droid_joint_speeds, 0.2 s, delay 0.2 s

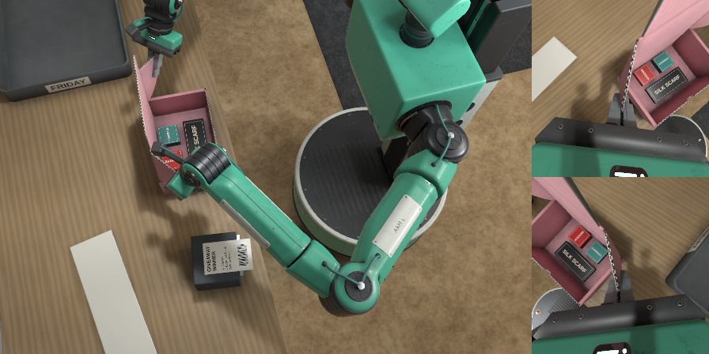R joints 85 41 -63 98 -96 87 5, 665 -166 164, 34 32 -89, 75 -66 4, 2. L joints 98 42 -80 98 -90 76 10, 665 145 169, 36 -33 -88, -73 -68 -4, 2. Torso joints 456. Base. Camera 589 653 1310, -10 -37 -92, -97 26 0

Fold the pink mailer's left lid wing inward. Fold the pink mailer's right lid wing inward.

[0.02, -0.03, -0.09, 0.32, -0.45, 0.08, 0.98, 1.00, 0.04, -0.03, -0.09, 0.33, -0.50, 0.03, 1.07, 1.00, 0.000, 0.000, 0.000, 0.00]
